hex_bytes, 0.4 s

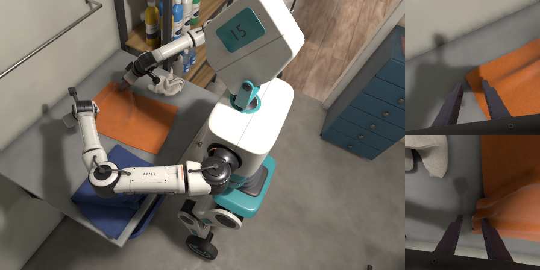R -254 1002 924, -48 84 25, -47 0 -88, 42. L -413 1004 697, -37 84 40, 73 0 68, 43. Base. Camera 1201, 10 83 55, 99 -12 0

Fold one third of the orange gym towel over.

80274B80080680C7DFA567D97297EB800800800AA4800800800
